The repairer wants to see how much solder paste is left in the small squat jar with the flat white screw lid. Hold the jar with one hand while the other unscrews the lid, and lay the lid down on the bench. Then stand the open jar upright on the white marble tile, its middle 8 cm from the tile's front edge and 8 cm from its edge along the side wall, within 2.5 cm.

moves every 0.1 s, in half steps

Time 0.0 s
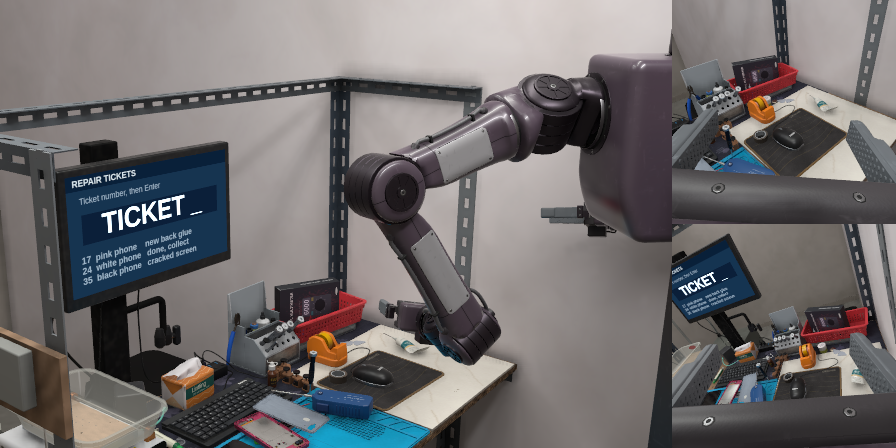C515 R615609666408512538540532586110e715612575 L538640607482520596598516515110e518563523

R504498498 L503498499500500500460
R502498497503500499500 L497498515499498497460
R501500496504500498500 L487496542496494495460
R500500493505500496500 L476494568492492490500
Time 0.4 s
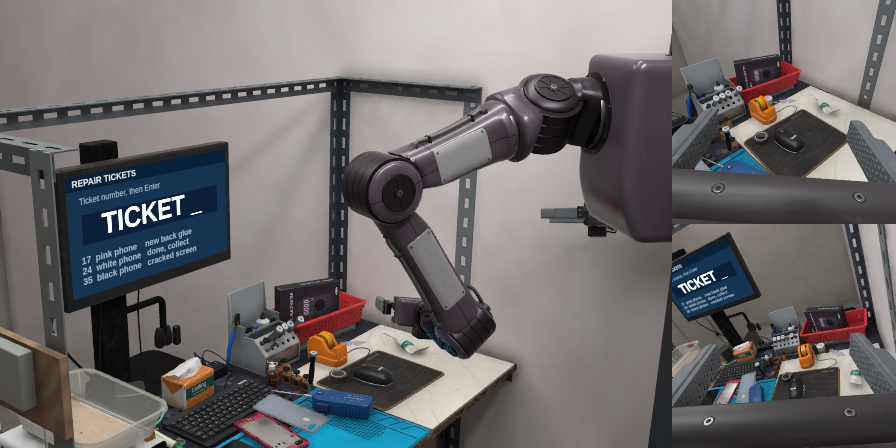C515 R615609666408512538540530586110e715612575 L536639613480522596598513517105e517563525

R498500492508500496500 L467492589490490486500
R497498491511500495500 L464492601490486483460
R498498489511502495500 L463490605490486483460
R499498487511502495500 L463490605490484483471
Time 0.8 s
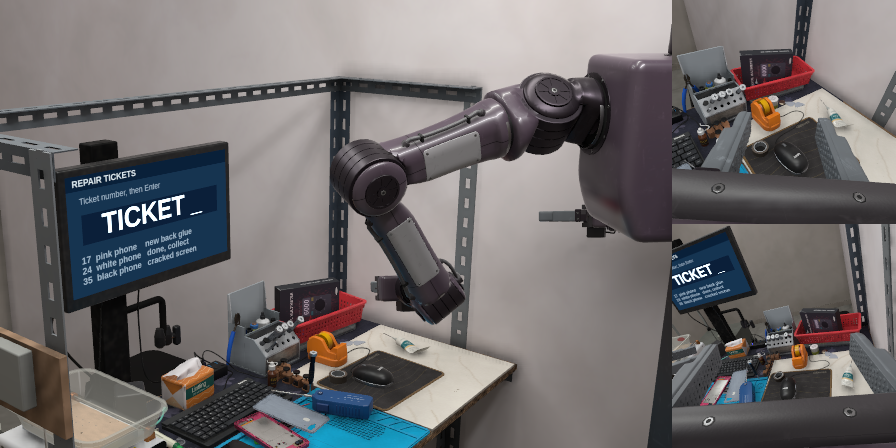C515 R613609664409513540542522588110e716612574 L528638636475532591596502526047e513561533

R499500487509500494500 L464490604488482485500
R499498487508500496500 L466488605489482488500
R499498490509500497500 L467486606489480488500
R499500490509500497500 L469486607488476489500
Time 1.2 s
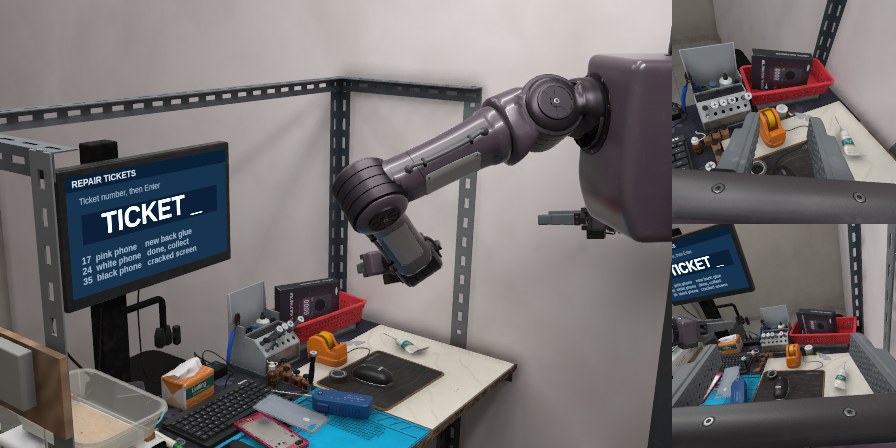C515 R613609662410514541543515589110e716612572 L519636660464542584591496541040e514569539

R498500489508500496500 L472484606488474489500
R498500492508500496500 L475484606487474491500
R498498492508500496500 L479484606486472493500
R499498490508500496500 L483482607486470493500
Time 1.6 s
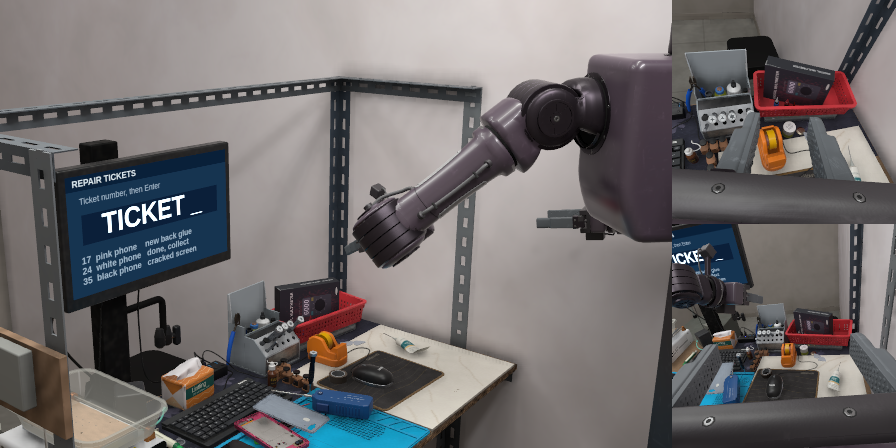C515 R612609661410515542543508590110e717611571 L513633684451552570580495560040e523588555

R501498491508502496500 L486480606486468493500
R500498493507502497500 L487480605486470493500
R499498490505500496500 L490478601487470494500
R499498490505500496500 L490480587489472495500
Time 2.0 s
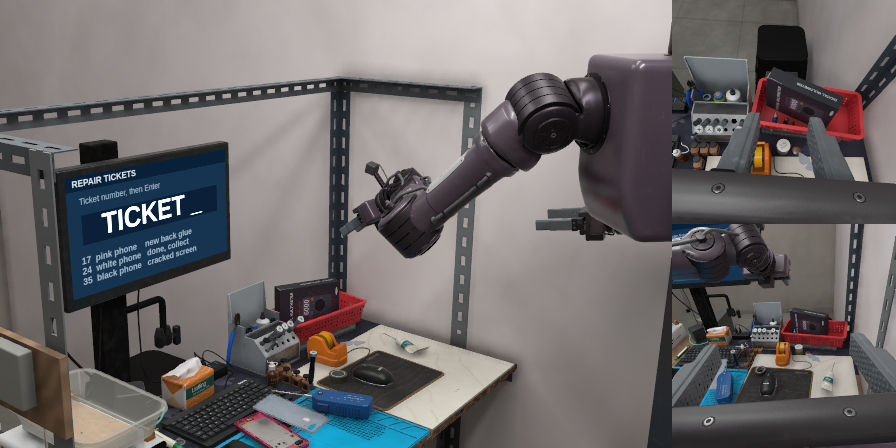C515 R611609659411516543544502590110e717611569 L510629707439562550563499577040e535593585

R500500493504500498500 L493482572492478494500
R500500493504500498500 L495488543495486497500
L500494514
L499498497500500500500
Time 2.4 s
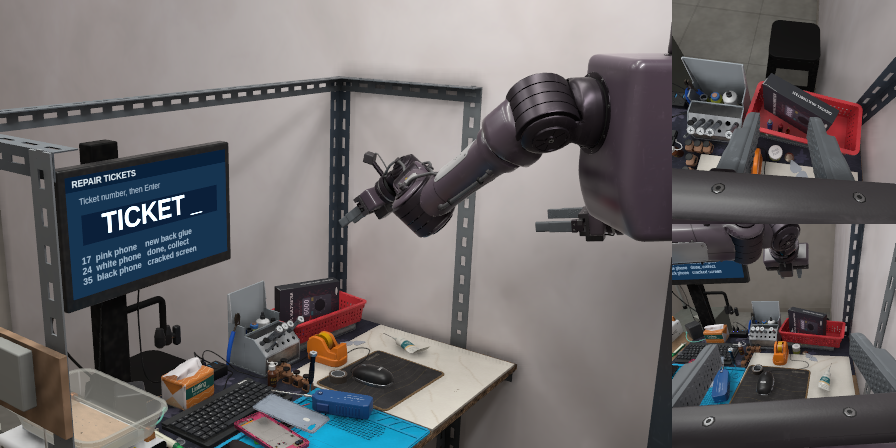C515 R611609659411516544544500590110e717611568 L509627716437565543556500583040e542588601

L499498494
R501498498
hold
hold
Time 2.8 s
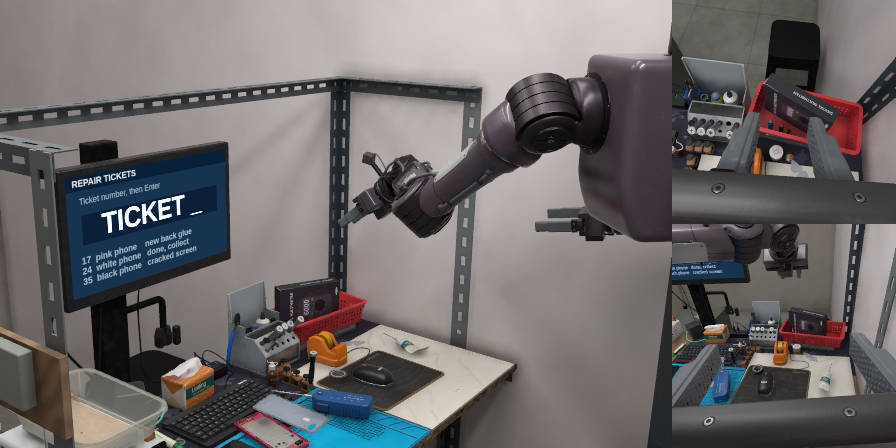C515 R611609659411516544544500590110e717611568 L508627715437565543557500582040e542588601

R504498501 L505496496
hold
hold
hold
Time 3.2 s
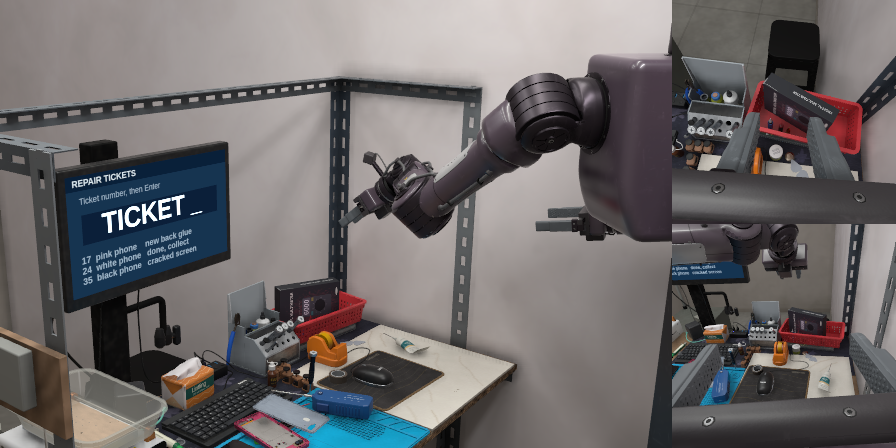C515 R611609659411516544544500590110e718611569 L509627715437565543557500582040e541588600

L501498498
hold
R504504498e493508503 L503502499e510508507
R504512498e493516503 L502510497e510516507
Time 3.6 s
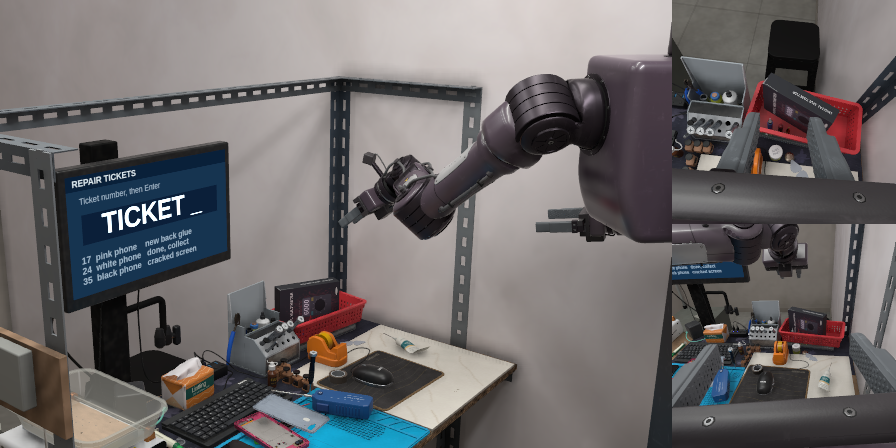C515 R611610659411516544544500590110e717611568 L509628715437565543557500582040e542589601

R502520497e497524505 L502520497e504522505
R501528498e498532506 L502526497e504528505
R501536498e497538505 L502536497e504536505
R501544498e497542505 L501544498e504538505
